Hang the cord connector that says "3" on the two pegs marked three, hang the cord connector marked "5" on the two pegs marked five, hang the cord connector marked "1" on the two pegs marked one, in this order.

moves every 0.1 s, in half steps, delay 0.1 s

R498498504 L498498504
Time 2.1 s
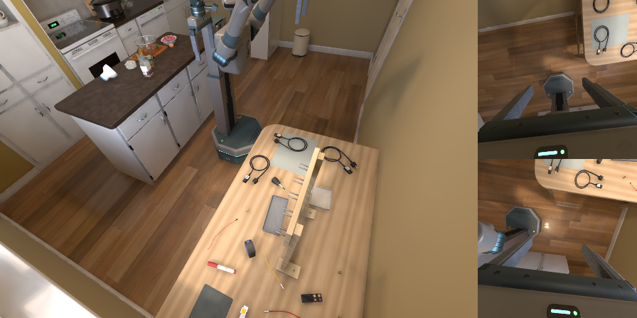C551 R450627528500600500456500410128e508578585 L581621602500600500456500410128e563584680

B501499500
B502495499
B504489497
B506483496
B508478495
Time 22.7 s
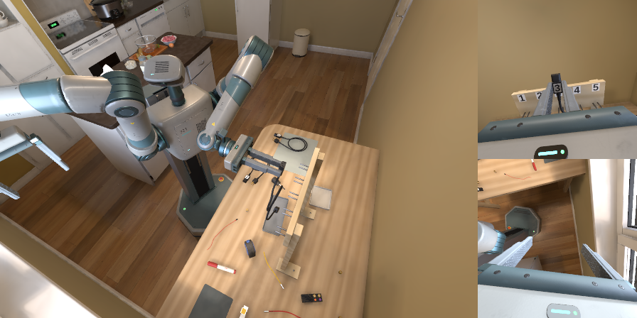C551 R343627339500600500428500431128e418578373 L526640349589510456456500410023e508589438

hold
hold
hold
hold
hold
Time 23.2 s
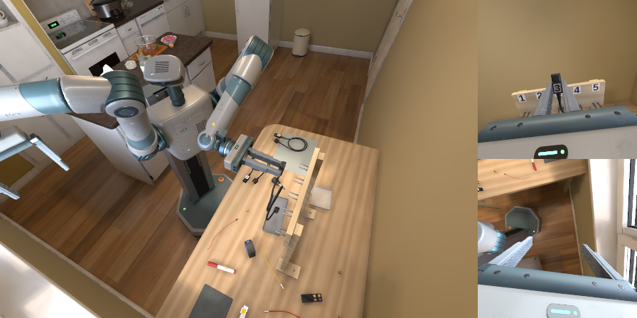C551 R343627339500600500428500431128e418578373 L526640349589510456456500410023e508590438

hold
hold
L505520503
L510544502e506520476
L517570501500498500500e510532465
L520580499e512540458
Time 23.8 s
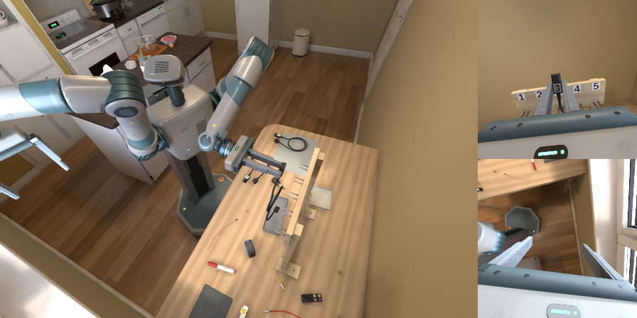C551 R342627339500600500428500431128e418578373 L526642349589510456456500410023e509591437

L524580498e518544459
L530574496e522544464
L536558493
L542542488
L542530485
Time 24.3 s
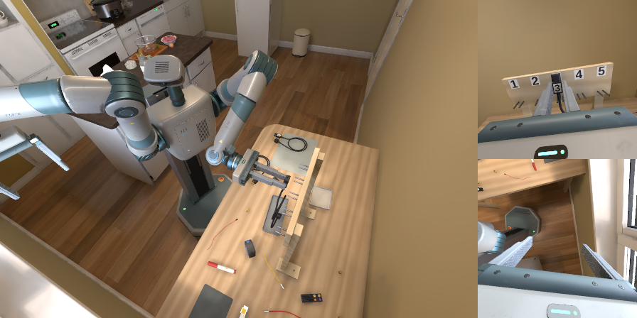C551 R343627338500600500428500431128e418578373 L532658348590510457457500410023e512599430

L540526485
L528530490
L517532496
L506532500e504520483
L501530504
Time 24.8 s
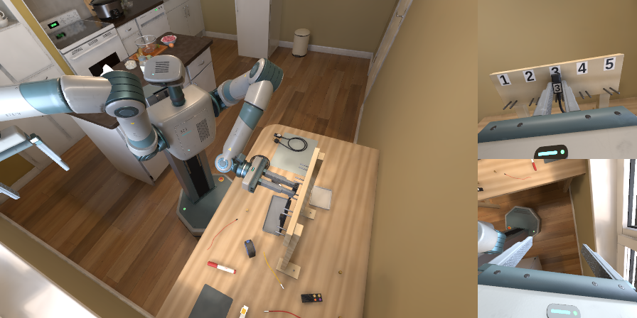C551 R343627339500600500428500431128e418578373 L539665345590510457457500410023e517604427

L498520504
L498510504
hold
hold
hold
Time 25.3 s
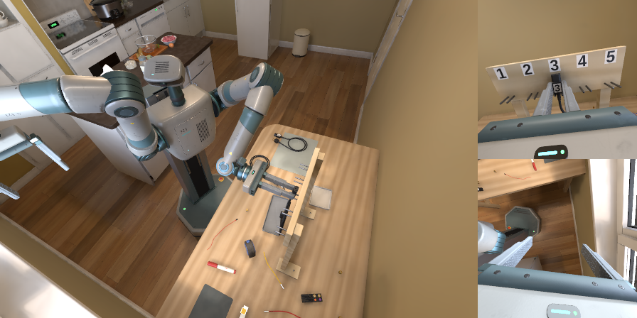C551 R342627339500600500428500431128e418578373 L539669345590510457457500410023e517606425

hold
R518498519495502494500 L500502503501500502521
R537500534488504489500 L498500504
R559500552482506484500 L483496511
R569498560479506481500e540492576 L465488521500500500500
R564496558480506483500e536492574 L446482529
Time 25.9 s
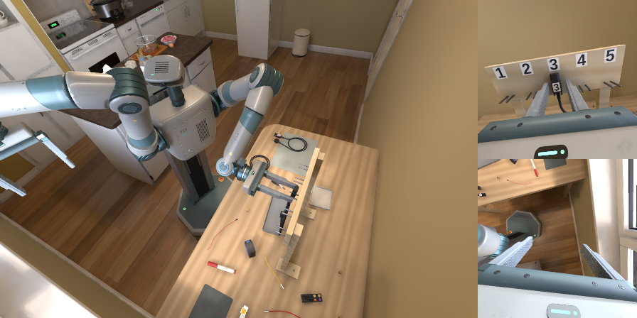C551 R347628342504600495427500432128e421577377 L538669345590510457457501410044e517606425

R550498547484506484500 L435480534
R530500530491504489500 L429480533e464480494
R514500514 L430482532e462480495
L439484527
L452486524
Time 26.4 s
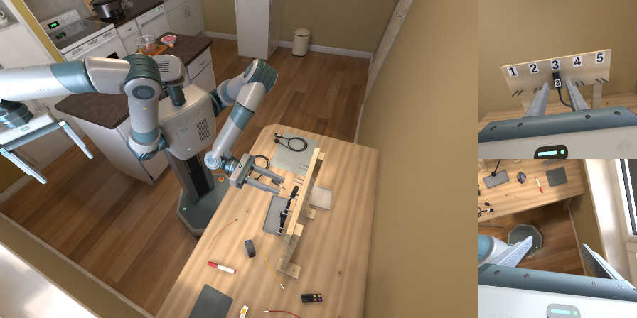C551 R357628350513598484424500435128e426576389 L526666351590510457456501410044e510602425

L471490519
hold
hold
L500498503
hold
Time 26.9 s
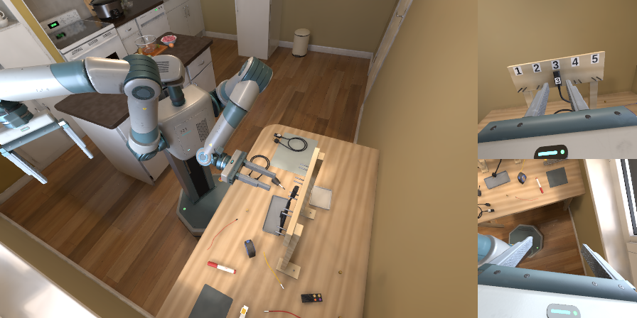C551 R357628350514598485424500435128e426576389 L520664354590510457457501410044e507601424

hold
hold
hold
R499496508
hold
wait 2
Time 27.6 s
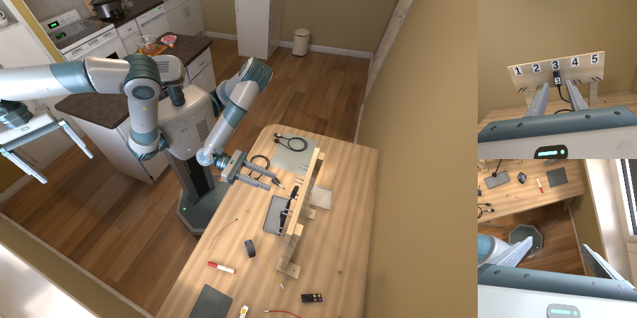C551 R357627351514598485424500435128e426576389 L520664354590510457457501410044e507601424

hold
B500499501
B498493508
B496483520
B493471534
B491460545
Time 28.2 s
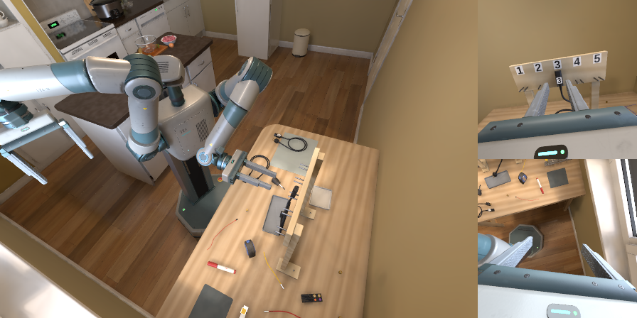C551 R358627349514598485426500433128e425576388 L521665355591510459459500409044e505601425

B490450556
B489442565
B488436572
B487432577
B488430580
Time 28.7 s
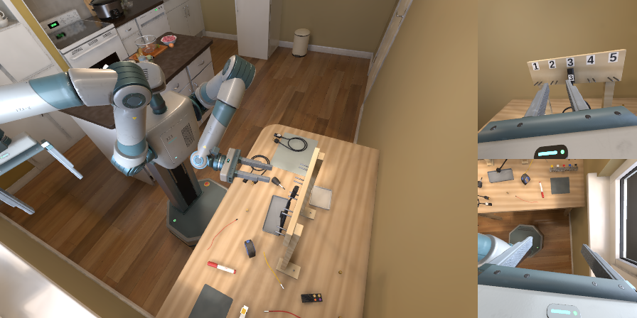C551 R361627324517598488441500419128e419576377 L519664364597510478478501402044e490601430

B488430580
R500498503 B488433577
B488437572
B489442566
B490450557
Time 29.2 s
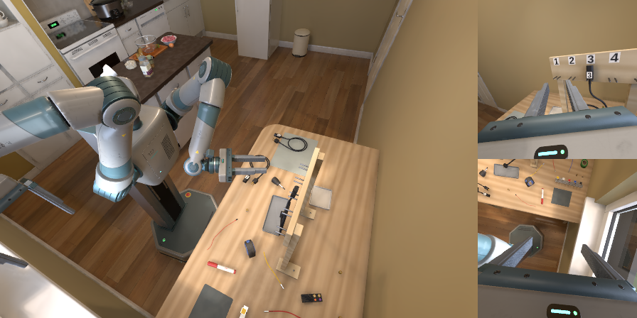C551 R373628294519598493465500406128e416576361 L515664375599510506505501400044e470601431

B491460547
B493470535
B496481522
hold
hold
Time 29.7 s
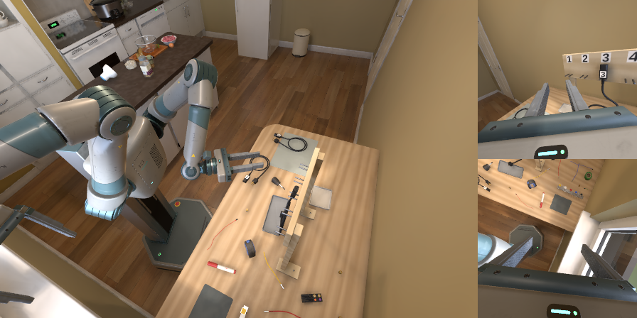C551 R384627279520598496480500402128e416576353 L511664381597510521521501402044e458601430

hold
hold
hold
hold
hold
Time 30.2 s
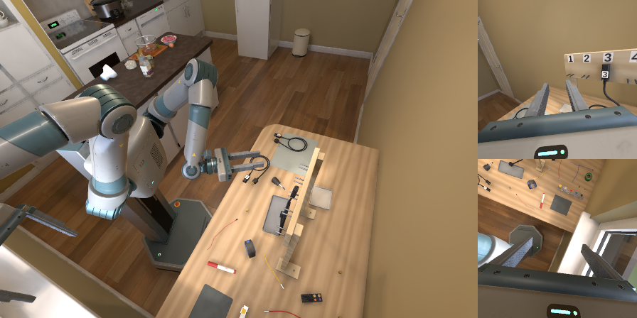C551 R384627280520598496480500402128e415576352 L511664382597510521521501402044e458601429

hold
hold
hold
hold
hold
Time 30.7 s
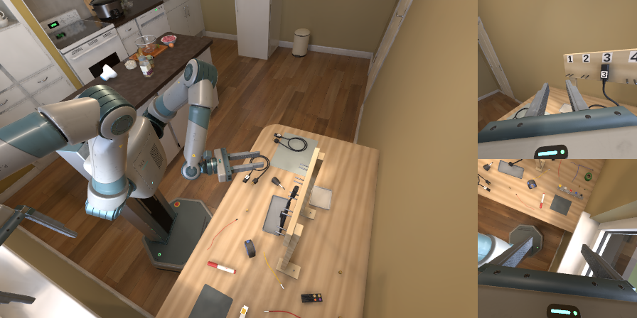C551 R384627280520598496480500402128e415576352 L511664381597510521521501402044e458601429

L505510525498502510500
L513524549497506518500
L524540582493510529500e532496625
L531550602492514538500e533500660
L534558615492514543500e529506690
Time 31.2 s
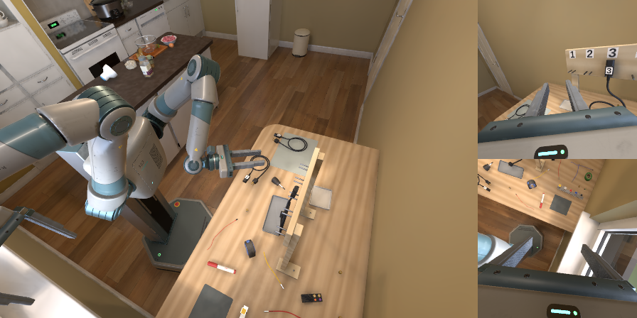C551 R384627279520598496480500402128e415576352 L513667385597516519519501402044e461600439

L532560619492516546500e520518705
L531562621493516548500e508530709
L531562621494516546500e494538708
L529560622496518545500e481548701
L529560622498518544500e470554689
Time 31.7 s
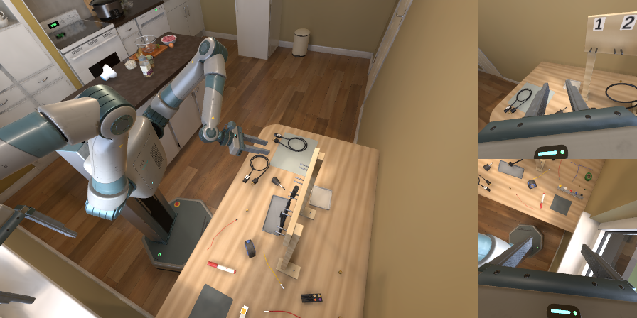C551 R384627280520598496480500402128e415576352 L521680411587549507507501400044e465604479

L529558622499518543500e463562674
L531558621501518541500e466584664
L531558621501518538500e464590647
L531556621501518538500e466596630
L530556623503518534500e467594611
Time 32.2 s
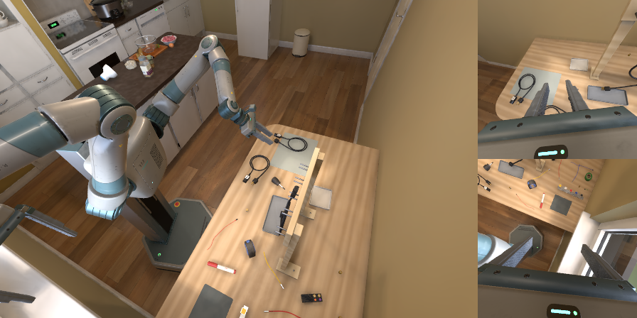C551 R384627280520598496480500402128e415576352 L528693436569573496494501400044e459618515

L530554623504518533500
L530554623504518530500
L529554622505518527500
L530554623505518525500
L530554623505520522500e481544534
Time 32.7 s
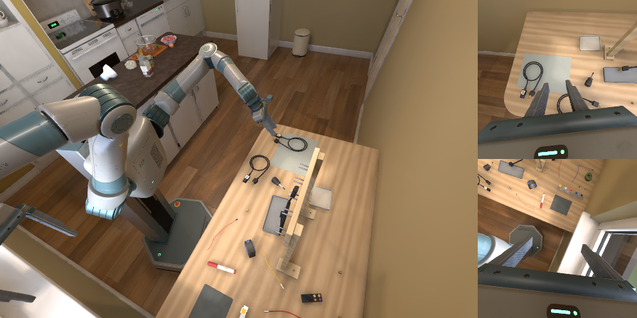C551 R384627280520598496480500402128e415576352 L535705461549587491481500402044e452634535

L532552622505520519500e488542526
L533554621506520516500e492554525
L532556619507522515500e503560519
L531564618507524515500e509556511
L528572612507526515500
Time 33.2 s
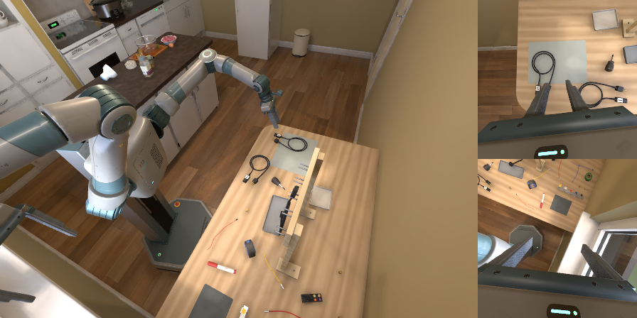C551 R384627280520598496480500402128e415576352 L542715484535593488468499405044e449645542

L526580603507526512500
L522588586506528510500
L516592565505528506500
L509584539503526503500
L503570519503520500500e518530490
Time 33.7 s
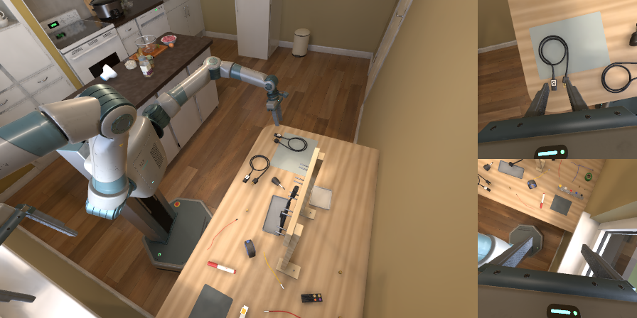C551 R384627280520598496480500402128e415576352 L549734507522596486449499414044e453655541

L498542504
L497518500502506499500
hold
hold
hold
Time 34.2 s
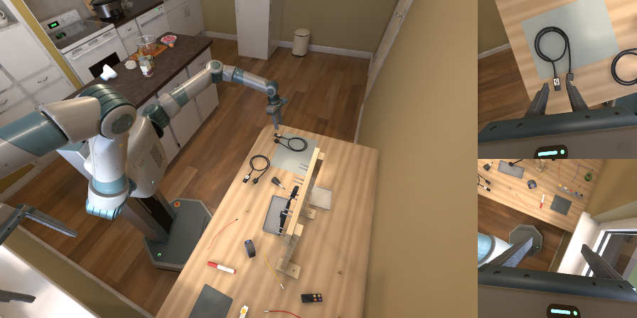C551 R384627280520598496480500402128e415576352 L549743509521597484441500419044e455659540

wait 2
L498496494
hold
L496496493
hold
L497496497
